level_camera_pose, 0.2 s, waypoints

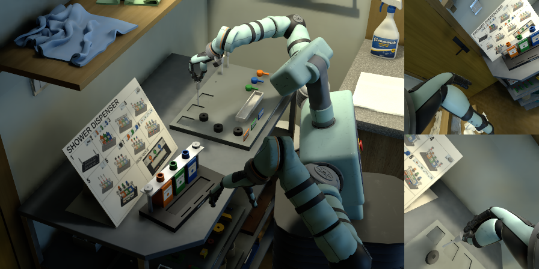R -39 1125 1777, -5 100 3, -91 -6 42, 2, tips 13 32 104, 20 46 105, 6 47 105. L 56 1014 1031, 0 100 0, 99 0 -15, 81, tips 13 10 103, 18 -89 104, 3 -90 105. Base. Camera 1329, -1 61 79, 100 2 0
R490781694495600503409494542002t500500500i500500500m500500500 L514754508500600500599500485081t500500500i500500500m500500500 B500500500

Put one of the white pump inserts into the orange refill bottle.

R487779682495600502409494542000t499502500i499500500m500499500
